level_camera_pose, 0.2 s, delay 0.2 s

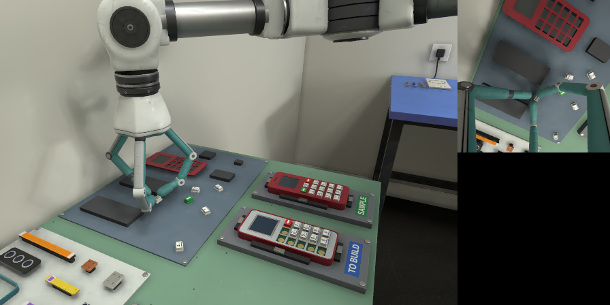R -129 310 434, 0 100 0, 89 0 -45, 12, tips 0 -11 166, 12 6 168, -11 6 167. Base. Camera 1105, 0 43 90, 100 1 0
R468578359500600500589500455012t500500500i500500500m500500500 B500500500

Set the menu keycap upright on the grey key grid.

R492571349497599512590507456009i498500499m502500499
